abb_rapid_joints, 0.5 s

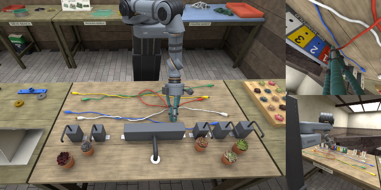R joints 44 -83 74 95 -138 33 -112, 634 113 54, 60 -1 -80, -80 1 -60, 13. Torso joints 910. Base. Camera 1082 -66 719, -69 2 -72, 3 100 0
MoveAbsJ [44.4,-82.7,73.8,95.4,-137.8,33.4,-112.5], vmax, fine, tool0;
g_MoveTo 13.2;
Set_torso [910.0];
Set_base [0.0,0.0,0.0];

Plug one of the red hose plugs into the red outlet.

MoveAbsJ [43.7,-81.0,74.0,94.4,-137.6,32.6,-113.3], vmax, fine, tool0;
g_MoveTo 0.0;
